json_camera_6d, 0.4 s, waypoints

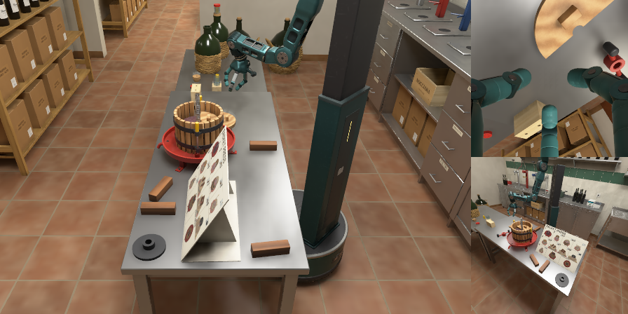R -18 -356 1948, -34 78 52, -88 -8 -46, 44, tips 0 -31 153, 26 15 153, -26 15 153. Base. Camera 982, 2 -82 -57
{"arm": {"position": [-0.018, -0.356, 1.948], "rotation": [0.319, 0.614, -0.721, -0.884, -0.082, -0.461], "gripper": 0.044, "thumb": [0.000, -0.031, 0.153], "index": [0.026, 0.015, 0.153], "middle": [-0.026, 0.015, 0.153]}, "base": [0.000, 0.000, 0.000]}

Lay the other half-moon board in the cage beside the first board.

{"arm": {"position": [-0.050, -0.261, 1.930], "rotation": [0.020, 0.565, -0.825, -0.977, -0.166, -0.137], "gripper": 0.044, "thumb": [0.000, -0.031, 0.153], "index": [0.026, 0.015, 0.153], "middle": [-0.026, 0.015, 0.153]}, "base": [0.000, 0.000, 0.000]}
